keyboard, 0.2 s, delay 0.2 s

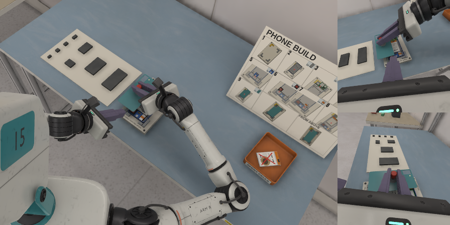R -36 982 668, -52 54 66, 78 0 62, 18. L -89 959 543, 54 65 53, 70 1 -72, 0. Base. Camera 1061, 7 86 50, 100 -8 0

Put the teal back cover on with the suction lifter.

R> d4 f11 s3 x18 L> d2 f1 w1
